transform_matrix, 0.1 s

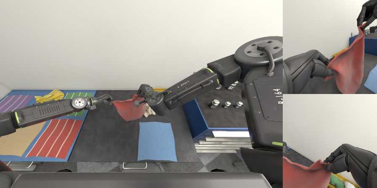R 477 11 1114, 33 36 -87, 93 3 37, 0, tips 13 30 105, 22 40 105, 5 39 105, -9 36 47, -18 35 43. L 480 179 1009, -2 -60 -80, -92 32 -21, 0, tips 12 -33 106, 20 -43 106, 4 -42 106, -8 -36 47, -18 -35 43. Base. Head 0 50. Camera 131 1 1529, 64 0 -77, 0 -100 0
right matrix: -0.162 0.928 0.335 0.477 0.933 0.034 0.358 0.011 0.321 0.370 -0.871 1.114; gripper: 0.000; thumb: 0.013 0.030 0.105; index: 0.022 0.040 0.105; middle: 0.005 0.039 0.105; ring: -0.009 0.036 0.047; little: -0.018 0.035 0.043
left matrix: -0.385 -0.923 -0.024 0.480 -0.730 0.320 -0.604 0.179 0.565 -0.215 -0.797 1.009; gripper: 0.000; thumb: 0.012 -0.033 0.106; index: 0.020 -0.043 0.106; middle: 0.004 -0.042 0.106; ring: -0.008 -0.036 0.047; little: -0.018 -0.035 0.043
base: 0.000 0.000 0.000
head: -0.001 0.874

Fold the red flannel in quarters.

right matrix: -0.156 0.926 0.345 0.481 0.935 0.026 0.355 0.009 0.319 0.377 -0.869 1.111; thumb: 0.014 0.049 0.098; index: 0.017 0.031 0.100; middle: 0.004 0.032 0.101
left matrix: -0.521 -0.849 -0.091 0.480 -0.691 0.482 -0.538 0.187 0.501 -0.217 -0.838 1.024; thumb: 0.014 -0.053 0.098; index: 0.017 -0.033 0.102; middle: 0.004 -0.034 0.101
head: 0.001 0.874
